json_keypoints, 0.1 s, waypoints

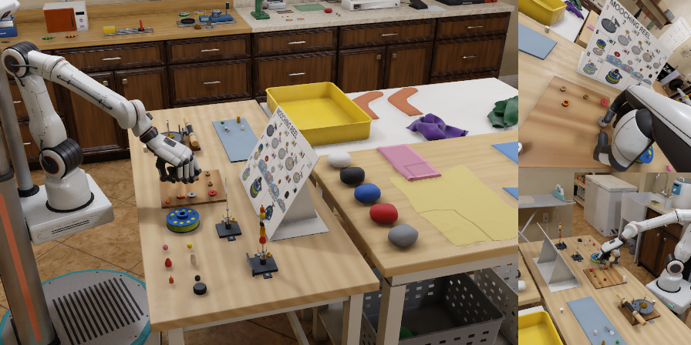R 366 -315 55, -1 0 -100, 76 -65 -1, 10, tips 24 44 154, 25 89 157, 9 62 105, -14 57 94, -30 56 85. Base. Camera -260 -1877 999, 45 75 -48, 85 -52 -2
{"arm": {"points": [366.8, -314.6, 175.5, 354.4, -305.0, 55.6, 377.4, -324.5, 55.4], "thumb": [24.3, 44.0, 154.5], "index": [25.0, 89.2, 156.6], "middle": [9.0, 61.8, 105.3], "ring": [-14.3, 57.1, 93.8], "little": [-30.0, 55.8, 84.5]}, "base": [0.0, 0.0, 0.000]}

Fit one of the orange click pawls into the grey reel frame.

{"arm": {"points": [364.5, -318.6, 175.2, 351.4, -310.4, 55.2, 377.9, -326.4, 55.2], "thumb": [24.3, 44.1, 154.5], "index": [25.1, 89.1, 156.6], "middle": [8.9, 61.4, 105.5], "ring": [-14.4, 57.7, 93.0], "little": [-30.0, 55.8, 84.6]}, "base": [-0.6, 0.2, 0.000]}
